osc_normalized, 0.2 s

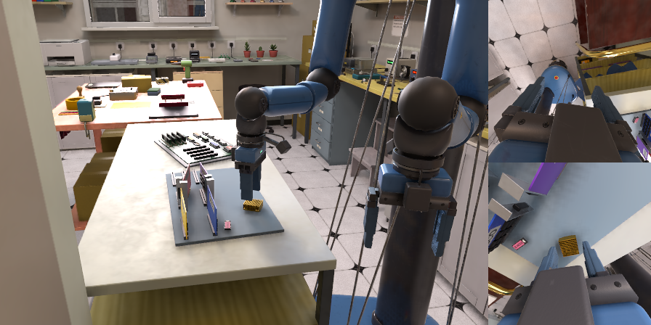R 429 -51 57, 0 0 -100, -70 -72 0, 50. L 354 365 134, 1 1 -100, 81 -59 1, 94. Base. Camera 797 744 477, -37 -85 -37, -92 40 0

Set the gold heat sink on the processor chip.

[-0.010, 0.031, -0.029, -0.008, -0.001, 0.041, -0.06, 0.000, 0.000, 0.000, 0.000, 0.000, 0.000, -1.00, 0.000, 0.000, 0.000]
